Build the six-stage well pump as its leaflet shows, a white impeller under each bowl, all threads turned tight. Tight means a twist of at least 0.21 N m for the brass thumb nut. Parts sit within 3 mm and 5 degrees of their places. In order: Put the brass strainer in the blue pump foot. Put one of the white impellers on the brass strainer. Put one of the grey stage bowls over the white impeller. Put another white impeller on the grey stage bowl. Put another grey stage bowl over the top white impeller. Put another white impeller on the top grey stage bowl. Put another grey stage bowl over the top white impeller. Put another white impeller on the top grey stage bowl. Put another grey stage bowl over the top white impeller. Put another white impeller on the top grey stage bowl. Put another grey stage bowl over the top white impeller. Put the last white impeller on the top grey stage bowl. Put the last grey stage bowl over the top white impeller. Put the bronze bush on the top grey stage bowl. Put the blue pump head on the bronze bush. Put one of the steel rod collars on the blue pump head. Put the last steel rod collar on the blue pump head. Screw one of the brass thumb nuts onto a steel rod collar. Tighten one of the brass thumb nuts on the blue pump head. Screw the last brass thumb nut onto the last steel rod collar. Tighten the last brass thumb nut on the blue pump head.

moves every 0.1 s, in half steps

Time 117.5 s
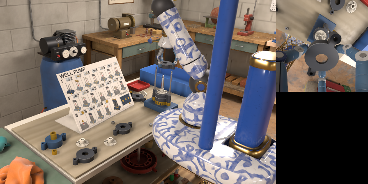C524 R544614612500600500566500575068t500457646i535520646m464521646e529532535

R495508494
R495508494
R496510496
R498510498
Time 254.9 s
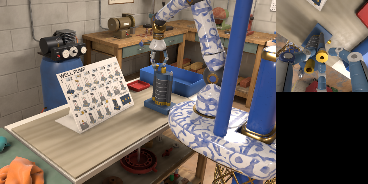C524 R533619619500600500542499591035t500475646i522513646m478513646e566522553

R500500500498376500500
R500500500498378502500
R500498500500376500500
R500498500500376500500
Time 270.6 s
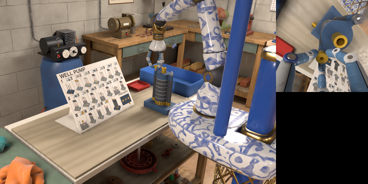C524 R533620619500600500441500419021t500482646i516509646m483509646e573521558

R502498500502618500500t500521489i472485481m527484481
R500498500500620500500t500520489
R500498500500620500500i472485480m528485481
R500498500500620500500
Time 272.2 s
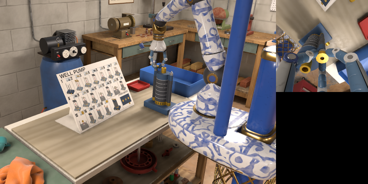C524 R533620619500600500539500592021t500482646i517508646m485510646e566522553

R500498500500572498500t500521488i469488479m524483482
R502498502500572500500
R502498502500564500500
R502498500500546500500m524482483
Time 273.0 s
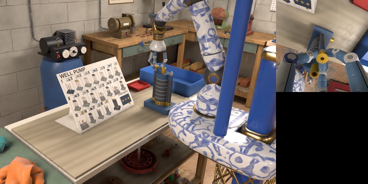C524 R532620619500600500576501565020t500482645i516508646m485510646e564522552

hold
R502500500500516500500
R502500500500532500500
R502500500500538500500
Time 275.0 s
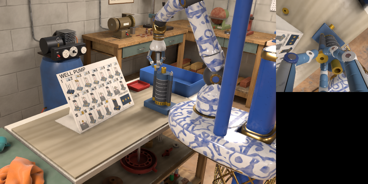C524 R533620619500600500587500451020t500482645i517500645m487513646e558524549

Ri469502484m516475484
hold
Rt501519490i468502484m517474484
hold
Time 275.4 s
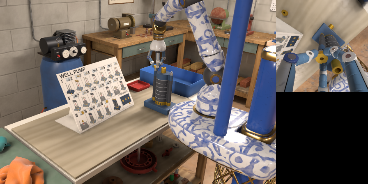C524 R533620619500600500586500449020t500482645i516502645m485512646e558524549

Rt501518491i470498484m520478484
R500500496500492500500t500508496i488497494m510491494
R500498496500478500500t500499500i500499500m501501500
R500498498500478500500t500499500i501500500m500501500
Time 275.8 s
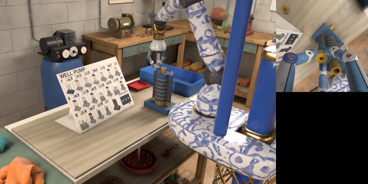C524 R533620619500600500590500457022t500480646i518502646m484512647e559524549

Rt500499500i501501500m499502500
Rt500499499i501501499m499502499
Rt500497499i503502499m497502499
Rt500494500i505507500m494502500
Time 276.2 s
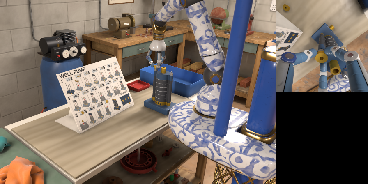C524 R533620619500600500591500459028t500478645i520504645m483514646e559524550

Ri504508501m495500501
Rt500495501i504508501m494501500
R500498500i503505501m496500500
Ri502503501
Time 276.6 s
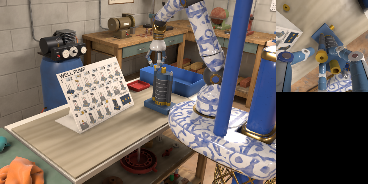C524 R533620619500600500591500459039t500472646i524512646m476515646e559524550

Ri501502500
hold
Ri500501500
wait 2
R500500500500450500500
R500500500500402500500t500502500i498499500m502498500
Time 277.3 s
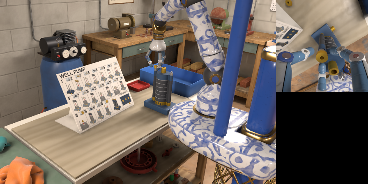C524 R533620619500600500598500481041t500472646i525514646m476514646e560523550

R500500500500380500500t500507500i493496500m507496500
R500502498498388500500t500511500i490494500m510494500
R502502498498428500500t500502500i496498499m504500499
R502502500500470500500t500509496i487493494m512494494
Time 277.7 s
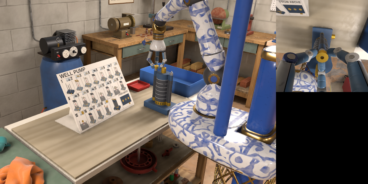C524 R533620619500600499590500544026t500479646i519511647m483509646e563523552

Rt500515492i479488487m520490488
R500500500t500515493i481489489m518490490
R500498500500504502500t500513494
R500498500500516500500
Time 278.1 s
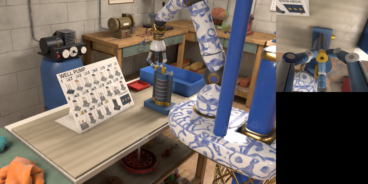C524 R533620619500600500590500543021t500481645i517510645m485509645e563523552

R500498500500528500500
R500500500500536500500m516490491
R500500500500538500500t500514494i480490489m516488490
R500500500502538500500t500516492i477489486m517485488
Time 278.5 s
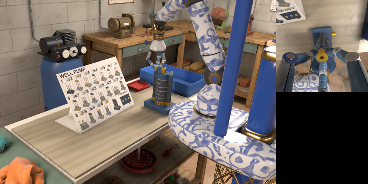C524 R533620619500600499598500519021t500481645i518507645m488511644e562523552

R498500502502536500500t500518491i473489484m518483486
R500500502502528502500t500519490i472490483m519482485
R500498502500520502500i471491483m518480485
R500498502500516500500i471492483m517479485
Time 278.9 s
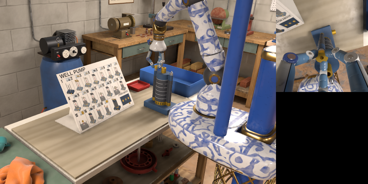C524 R533620619499600500600501502017t500482645i516506644m490511643e561523551

R498498500500514500500t500519490m517480485
R498498500500512500500
R500498500500512500500i473492484m517478485
R500500500500514500500m516477484
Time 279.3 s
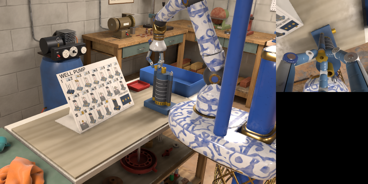C524 R533620619500600499600500493019t500481645i516507645m489512644e561523551

R500500500500514500500
R498500502500514500500i471492483m516475484
R498500502500514498500
R498500500500514498500
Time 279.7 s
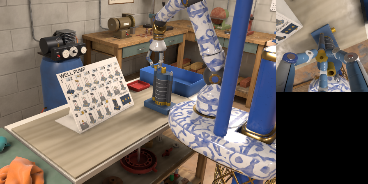C524 R533620619500600499599500485020t500481645i516507645m488512645e560523551

R498500500500514500500t501521489i472493483m516474483
R500500500500514500500
R500500500500514500500m516473482
R500500500500514500500
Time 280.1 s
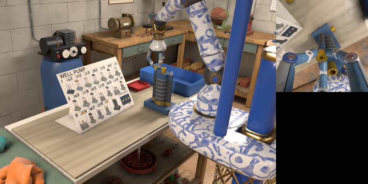C524 R533620619500600499597500476020t500481646i516507645m488511645e560523550

R500500500500514500500
R498500502500514500500t501522488i472494484m516472482
R498500502500514500500
R498500500502514500500
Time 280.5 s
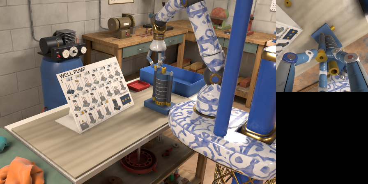C524 R533620619499600499594500467020t500481646i515508645m487511645e560523550

R498500500502514500500
R500500500500498500500t501522489m515471482
hold
hold
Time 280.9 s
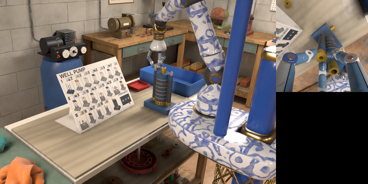C524 R533620619499600500594501467020t500480646i514509645m486509645e560523550

Rt501522488i475493485
hold
hold
R498498500500486500500t501514494i485495493m513484490
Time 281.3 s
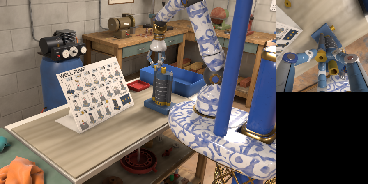C524 R533620619499600500595501468020t500480646i513510645m486509645e560523550

R498496500500472500500t500502499i498499499m502497499
R498496500500476500500t500499500i501500500m500501500
Rt500498500i502499500m500501500
Rt500498500i502499500m499501500
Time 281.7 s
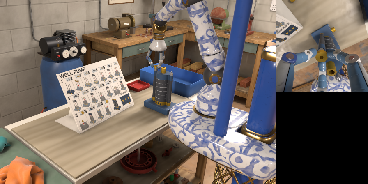C524 R533620619499600500598501481024t500478646i515512646m484510646e561523550

Rt500497500i502500500
Rt500497500i503500499m497501499
Ri503500499
hold
R500494500i502501501m498501501
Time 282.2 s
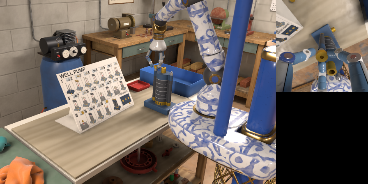C524 R533619619499600500598501481030t500475646i518512645m482511645e561523550

R500478500t500499500i503501501m497501501
R500460502500498500500t500498500i504501501m496502501
R501452508498490500500i504501501m496502501
R499460518498478500500
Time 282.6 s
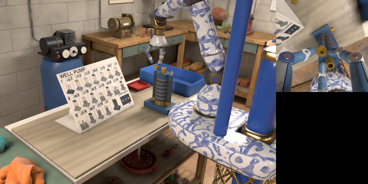C524 R533614619499600500598501482035t500474646i521513646m479513646e563522549

R497484532500462500500
R497508542500448500500i501500500
R498526552500438500500
R497534558500430502500i501500500
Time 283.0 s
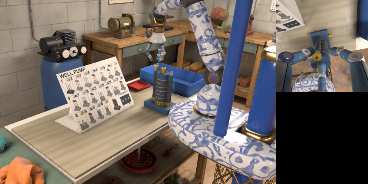C524 R532613627500600499598500518038t500473646i523514646m477514646e560525556

R497536560500428502500
R497536558502428502500
R497536558502426502500
R495536558502426504500
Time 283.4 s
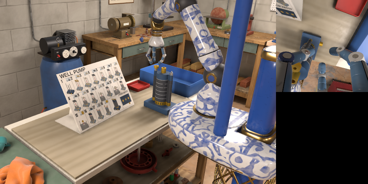C524 R531620640500600498576501565038t500473646i524514646m477514646e556532567

R495536560500428504500
R495536556502428502500
R494536554502428502500
R490536549502428502500
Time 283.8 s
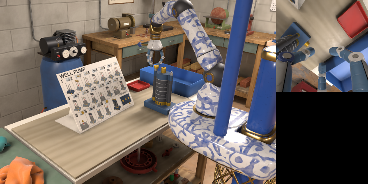C524 R530628652499600498533502594038t500473646i524514646m477514646e555540579

R486538543502428504500
R481540537502428504500
R475540530502428502500
R470540522502428502500
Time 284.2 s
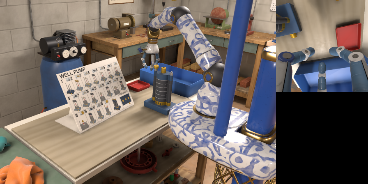C524 R526636660498600498482502598038t500473646i524514646m477514646e555549589

R463542513502428504500
R455542504502426504500
R448544496502426502500
R443546485502428502500
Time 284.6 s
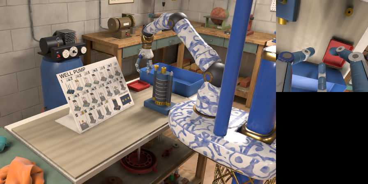C524 R517645661498600497434501576038t500473646i524514646m477514646e553556593

R436546475502428502500
R432546470502428504500
R429548466502428504500
R428548468502430504500
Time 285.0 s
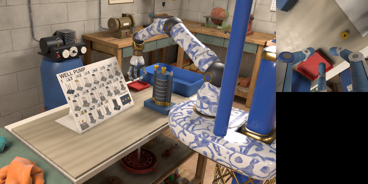C524 R503655655497600497406498533038t500473646i524514646m477514646e548562594

R428548468502428502500
R432546468502432502500
R440544471502440502500
R452544476502452504500
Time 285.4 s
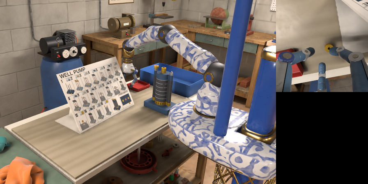C524 R491664649498600497401497490038t500473646i524514646m477514646e542572594

R471542486502470502500
R488536495500486502500
R498520500
R500508500
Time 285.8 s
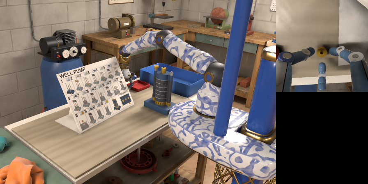C524 R485672646497600496405496470038t500473646i524514646m477514646e540577595

hold
hold
hold
R500510502
R500520502
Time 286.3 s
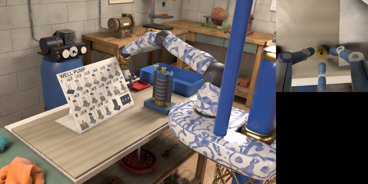C524 R485673646497600497405496471038t500473646i524514646m477514646e540578595

R500524500502500500500
R500518500t500502500i498499500m502499500
R500512500t500508500i493496500m507496500
R500510500t500501500i499499500m501499500
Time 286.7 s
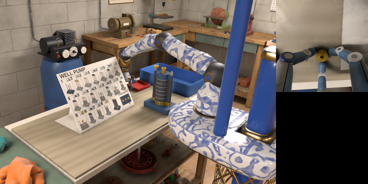C524 R485677647497600497405496471031t500477646i521512647m480512647e539580595

R500506500t500504499i494497498m506496498
Rt500503500i497499500m503498500
Ri497498500
Rt500503501i498499501m503499501
Rt500500499i499499500m501499500
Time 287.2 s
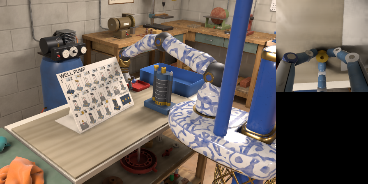C524 R485677647496600498405496471025t500480647i518510646m482510647e539580595

Rt500503498i495497497m505497497
Rt500508497i489494495m511494495
Rt500510497i488493495m512493495
Rm510494495
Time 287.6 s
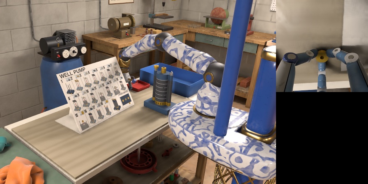C524 R485677647496600498405496471021t500481646i516510646m485509646e539580595

R500496500
R500482500t500507497i490494495
R502466500m509496496
R514464501
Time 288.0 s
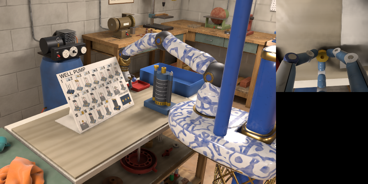C524 R485675647496600498405496471020t500482646i516510646m485508646e539578595

R528472500
R554488501500498500500
R576494500500490500500
R587472495500474498500
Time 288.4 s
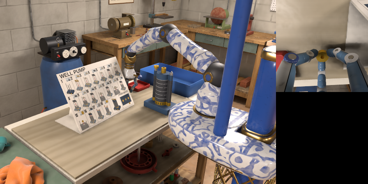C524 R496671647496600498405496468021t500482646i517510647m484508646e546568596

R585440487500458498500
R586418481502446498500
R588406481500440500500
R588402481500438498500
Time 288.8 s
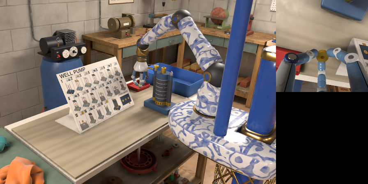C524 R511659644497600499419497441021t500482646i517510647m484508646e560550592

R588402481500436498500m511496495e570422460
R586402481500436498500
R586402479500438498500
R585402473500438498500
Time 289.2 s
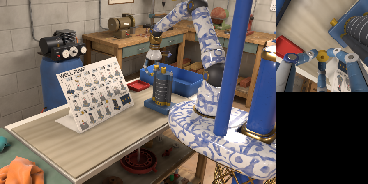C524 R529639641498600500453499412022t500482646i517510647m485509646e575534583

R579404462498440496500
R569410440498446496500
R555418418498456498500
R540428401498464498500
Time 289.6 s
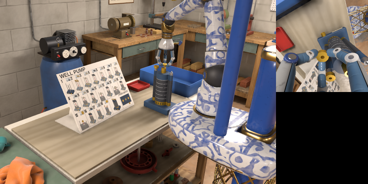C524 R546618629499600501494501400022t500482646i517510647m485509646e585522565

R527440390498472498500
R515464391498480500500
R506486398498486500500
R500504424i488492494m511497496
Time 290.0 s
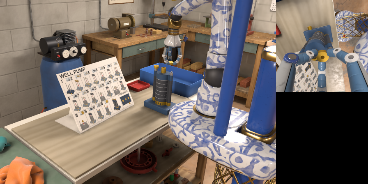C524 R551610607500600501510501400022t500482646i517510647m485509646e587516540

R496512453496496500500
R494510477
R497504492
hold
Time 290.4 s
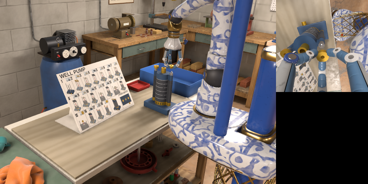C524 R550612600500600500512500401022t500482646i518510647m485509646e587515536

hold
hold
R502504502
R504506504
R504508504500498500500
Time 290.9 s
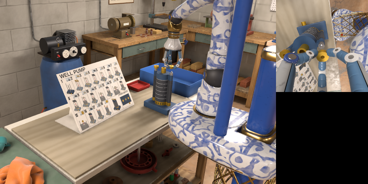C524 R550613600500600500511500401022t500482646i518510647m485509646e587515537

R504508504i487493493m510496495
R504508504
R504508504
R504508504
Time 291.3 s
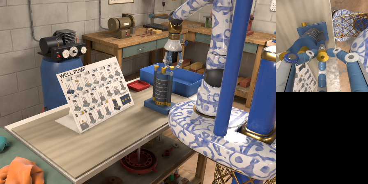C524 R551615601500600500512500401021t500482646i518510646m485509646e587515538

R504510502500498500500
R502510502
R500510502
R500508500
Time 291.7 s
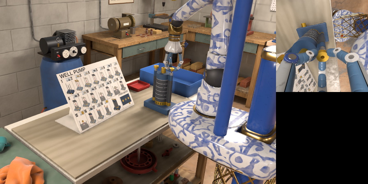C524 R552617602500600500513500401021t500482646i518510646m485509646e587515540

R500508500
R500506500t501506497i486494493
hold
hold
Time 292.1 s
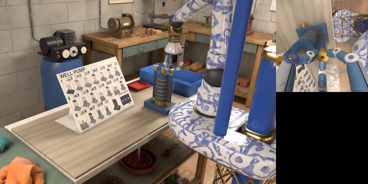C524 R552618602500600500513500401019t500483645i517510646m487508645e587516541

Rt501503499i491496496m504498498
Rt501503499
Rt501504499
Rt501504499i489494495
hold
R500500500
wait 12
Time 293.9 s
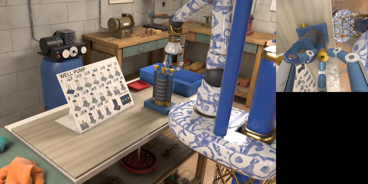C524 R552618602500600500513500401022t500481646i518510646m485509646e587516540

Re492502495
Re490502495
Re490500495
R500500500500522498500t501505498i488494495m506498498e488500495
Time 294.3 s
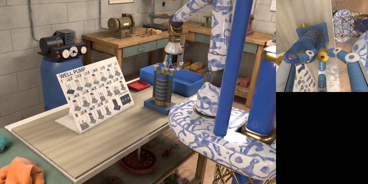C524 R552618602500600500513500401022t500481646i518510646m485509646e587516540

R500500502502568498500t501505498e485500493
R500500502502614498500t501505498
R500500502502650498500t501506497m507497497
R500500502502672498500t501507497i486493493m509497496
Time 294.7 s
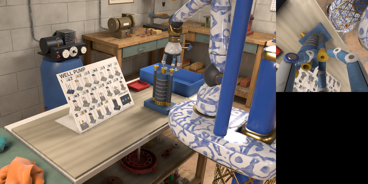C524 R552618602500600500452500412022t500482646i518510646m485509646e585516540

R500500502502666500500t501508497m510496496
R502500502502638500500t501508497
R502500502500624500500t501508497e461504483
R502500500500624500500t501508497
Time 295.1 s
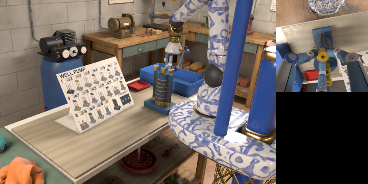C524 R552618603500600500400500495021t500482646i518510646m486509646e581516538

R500500500500624500500
R502500500500622500500e411520464
R500500500500624500500
R500500498500624500500
